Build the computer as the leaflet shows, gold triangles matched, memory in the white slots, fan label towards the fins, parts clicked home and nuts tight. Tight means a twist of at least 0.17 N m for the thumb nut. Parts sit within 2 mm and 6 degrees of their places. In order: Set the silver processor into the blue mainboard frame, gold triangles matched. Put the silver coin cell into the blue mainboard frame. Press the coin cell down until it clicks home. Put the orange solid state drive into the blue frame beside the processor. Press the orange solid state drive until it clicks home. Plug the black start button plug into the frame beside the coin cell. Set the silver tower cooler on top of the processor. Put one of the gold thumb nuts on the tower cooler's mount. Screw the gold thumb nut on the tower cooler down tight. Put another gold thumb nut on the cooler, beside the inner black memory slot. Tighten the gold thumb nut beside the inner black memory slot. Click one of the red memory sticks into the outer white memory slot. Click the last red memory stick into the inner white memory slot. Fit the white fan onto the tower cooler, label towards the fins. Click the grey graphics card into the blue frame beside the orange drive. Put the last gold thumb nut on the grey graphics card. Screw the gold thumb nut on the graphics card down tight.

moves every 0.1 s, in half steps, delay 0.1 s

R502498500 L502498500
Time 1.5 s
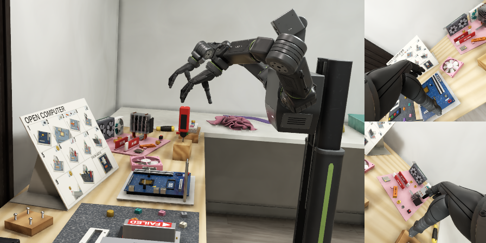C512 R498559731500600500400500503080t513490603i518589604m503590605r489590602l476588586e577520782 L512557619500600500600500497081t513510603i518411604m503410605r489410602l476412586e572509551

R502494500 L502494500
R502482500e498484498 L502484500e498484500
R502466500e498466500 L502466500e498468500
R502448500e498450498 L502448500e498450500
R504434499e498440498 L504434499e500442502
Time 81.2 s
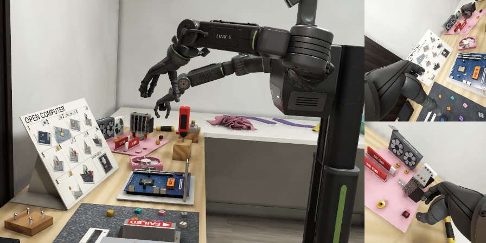C512 R477600744501600498406502533028t513519604i520560605m505560605r492534556l482533550e568527726 L484543533500600500584500446081t513510603i518411604m503410605r489410602l476412586e566504478

R500548502
hold
hold
hold
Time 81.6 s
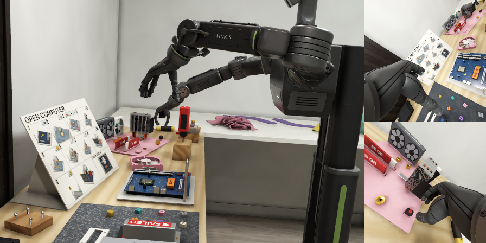C512 R477608745500600498406501533028t513519604i520560605m505560605r492534556l482533550e565532724 L484543533500600500584500446081t513510603i518411604m503410605r489410602l476412586e566504478

hold
hold
hold
R502498498
R501498496
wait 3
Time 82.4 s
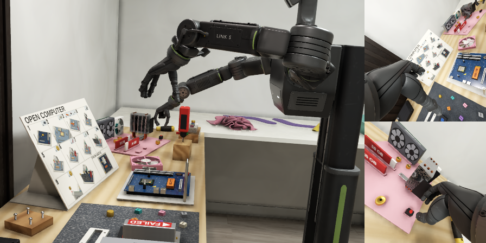C512 R477608745500600498406501534028t513519604i520560605m505560605r492534556l482533550e565532724 L485543533500600500584500446081t513510603i518411604m503410605r489410602l476412586e566504478

R501510496
R503522493502500500500
R503540493
R503552493504500501500
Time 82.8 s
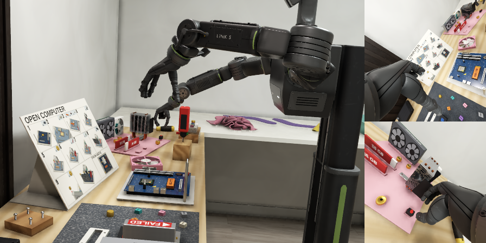C512 R477609744500600499406501534028t513519604i520560605m505560605r492534556l482533550e565532724 L485543533500600500584500446081t513510603i518411604m503410605r489410602l476412586e566504478

R503558495
R502556498
R502548498
R502540500
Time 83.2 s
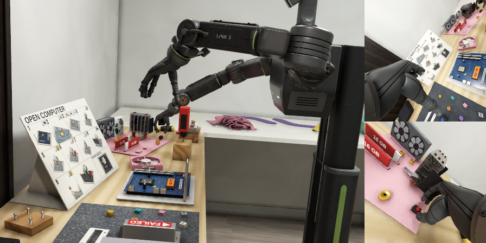C512 R477618744500600500406500534028t513519604i520560605m505560605r492534556l482533550e562536722 L484543533500600500584500446081t513510603i518411604m503410605r489410602l476412586e566504478

R502528500
R502518500
hold
hold
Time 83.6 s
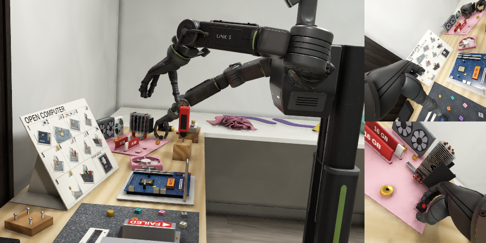C512 R477624744500600500406500534028t513519604i520560605m505560605r492534556l482533550e560540719 L484543533500600500584500446081t513510603i518411604m503410605r489410602l476412586e566504478

hold
hold
Rt500505500i500496500m500495500
hold
Ri500496500m500495500
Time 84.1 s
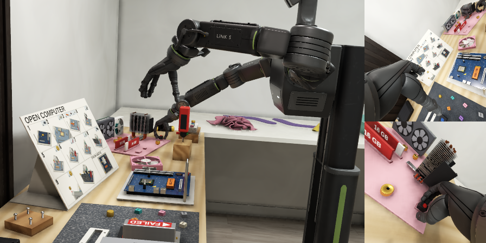C512 R477624744500600500406500534024t513521604i520558605m505557605r492534556l482533550e560540719 L484543533500600500584500446081t513510603i518411604m503410605r489410602l476412586e566504478

Rt500504500i500496500m500495500
Ri500496500m500495500
Rt500503500i500496500m500495500
Rt500503500i500496500m500495500
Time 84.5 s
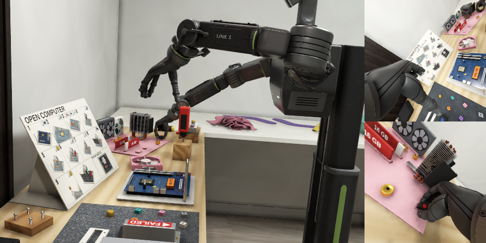C512 R477624744500600500406500534014t513525604i520553605m505551606r492534556l482533550e560540719 L484543533500600500584500446081t513510603i518411604m503410605r489410602l476412586e566504478

Rt500504500i500496500m500499499
Rt500499500i500495500m500500499
Rt500509498i499496499m500494498
Rt503528487i498487494m499484492r500500498l501500498
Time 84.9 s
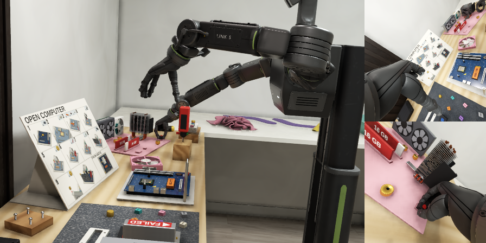C512 R477624744500600500406500534012t513526605i520550606m505551605r492534556l482533550e560540719 L484543533500600500584500446081t513510603i518411604m503410605r489410602l476412586e566504478

Rt507543472i496479488m498477486
Rt508545466i495476486m498475483r500500497
Rm498474483l501500498
Rt508543467i495475486r500500498
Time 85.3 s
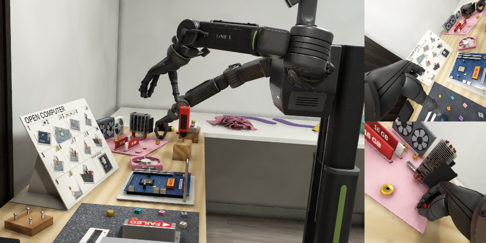C512 R477624744500600500406500534007t513530604i520549605m505549605r492534553l483533548e560540719 L484543533500600500584500446081t513510603i518411604m503410605r489410602l476412586e566504478

Rr500500498l501500498
Rt508543468r500500498l500500498
hold
Rr500500498l500500498
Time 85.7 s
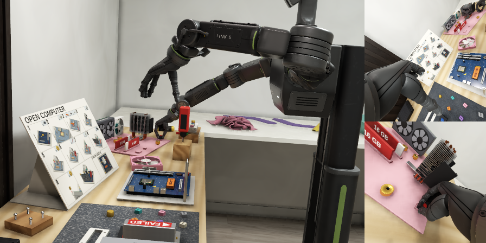C512 R477624744500600500406500534007t513530603i520550605m505549605r492534551l483533546e560540719 L484543533500600500584500446081t513510603i518411604m503410605r489410602l476412586e566504478

R502496500e494494499
R502492500
R502486498r500501498l500501499
R504480497
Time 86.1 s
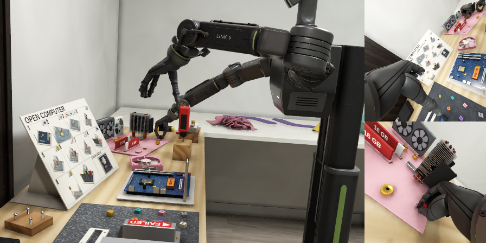C512 R477624744500600500406500534007t513530603i520550605m505549605r492534549l483533544e560540719 L484543533500600500584500446081t513510603i518411604m503410605r489410602l476412586e566504478

R504476497
R504472497
R502460500
R502446500r499501499l500501499
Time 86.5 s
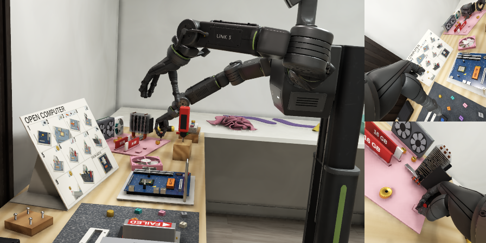C512 R477620744500600501406500534007t513530603i520550605m505549605r492535548l482534544e561537721 L485543533500600500584500446081t513510603i518411604m503410605r489410602l476412586e566505478

R502424500
R502398498
R502378498
R502370498
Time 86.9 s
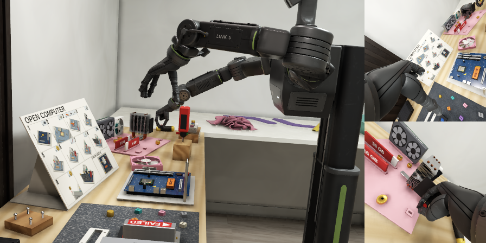C512 R477608744500600501406499534007t513530603i520550605m505549605r491536547l482535543e565532724 L484543533500600500584500446081t513510603i518411604m503410605r489410602l476412586e566505478

R502376500
R502390498
R502418500
R502450500
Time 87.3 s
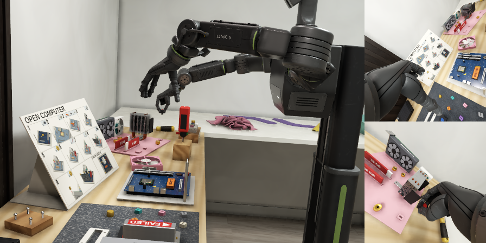C512 R477590744500600501406499534007t513530603i520550605m505549605r491536547l482535543e571526727 L485543533500600500584500446081t513510603i518411604m503410605r489410602l476412586e566505478

R502476500
hold
hold
hold
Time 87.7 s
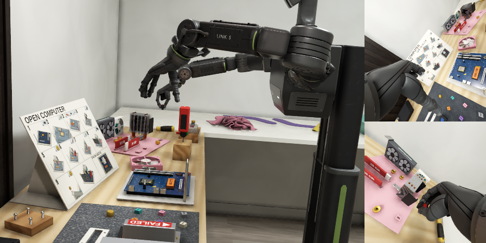C512 R477585744500600500406500534007t513530603i520550605m505549605r491536547l482535543e572524728 L484543533500600500584500446081t513510603i518411604m503410605r489410602l476412586e566505478

B500501501
B498507505
B493519514
B488533525
B483545535
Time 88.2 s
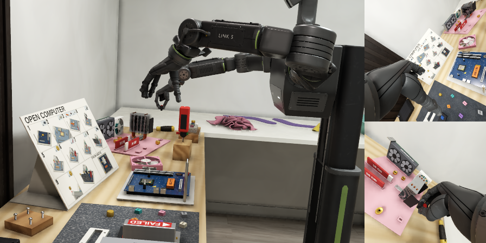C512 R475587740500600500405500532007t513530603i520550605m505549605r491536547l482535543e571524724 L486543530500600499585500447081t513510603i518411604m503410605r489410602l476412586e569505474

B480554542
B478559545
B478559545
B479556543
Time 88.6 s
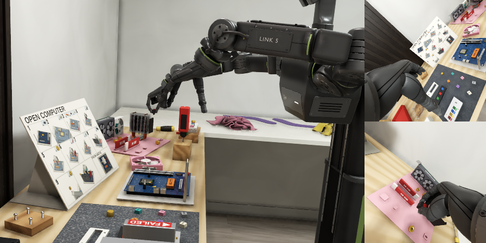C512 R468585701500600501402500521007t513530603i520550605m505549605r491536547l482535543e565524697 L503543493500600500591500458081t513510603i518411604m503410605r489410602l476412586e591505449

B482549538
B486540531
B490527521
Rt507542469i495474485 B495513511
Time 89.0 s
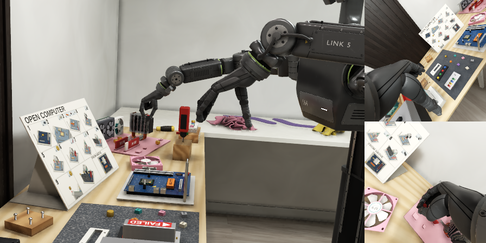C512 R466585663500600501401499510007t513530603i520550605m505549605r491536547l482535543e561524670 L523543460500600501595501468081t513510603i518411604m503410605r489410602l476412586e615505427

hold
hold
hold
hold
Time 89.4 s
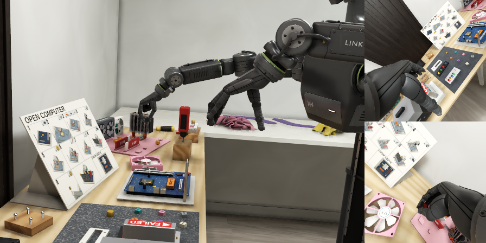C512 R465586658500600500400500508007t513530603i520550605m505549605r491536547l482535543e561524666 L526543456500600500595500469081t513510603i518411604m503410605r489410602l476412586e619504424

hold
hold
hold
hold
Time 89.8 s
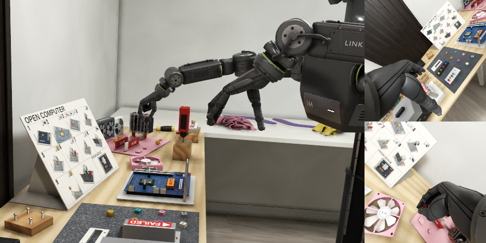C512 R465585657500600501400500508007t513530603i520550605m505549605r491536547l482535543e561524666 L527543456500600500595500470081t513510603i518411604m503410605r489410602l476412586e619505424

hold
hold
hold
R518502480
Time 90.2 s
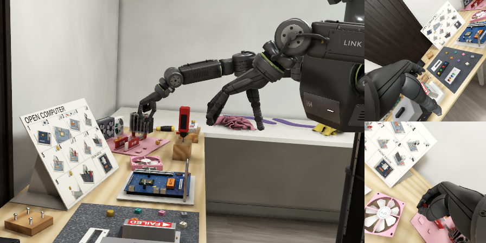C512 R465585658500600500400500508007t513530603i520550605m505549605r491536547l482535543e561524666 L526543456500600500595500470081t513510603i518411604m503410605r489410602l476412586e619505424

R537506460
R560514434500498500500
R578520414
R590526399
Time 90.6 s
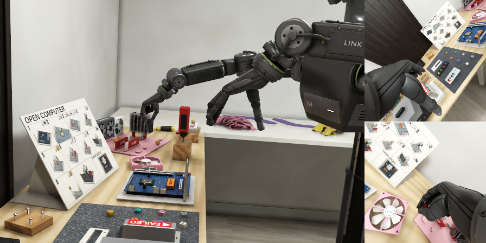C512 R469586653500600501400500508007t513530603i520550605m505549605r491536547l482535543e564524668 L526543456500600500595500470081t513510603i518411604m503410605r489410602l476412586e619505424

R594528394
R595532392498498500500
R595536392
R595542392
